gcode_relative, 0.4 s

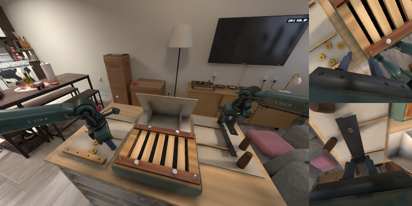R 576 -418 186, 28 -7 -96, 25 97 0, 31. L 433 201 179, 11 -19 -98, -85 -52 0, 50. Base. Camera 119 1 582, 86 1 -52, 1 -100 0

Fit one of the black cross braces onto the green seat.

T1 G91 G1 X-4.4 Y25.6 Z83.0 A0.0 B0.0 C0.0 S0.4
T2 G91 G1 X37.9 Y83.3 Z18.5 A2.8 B1.2 C-0.4 S50.0
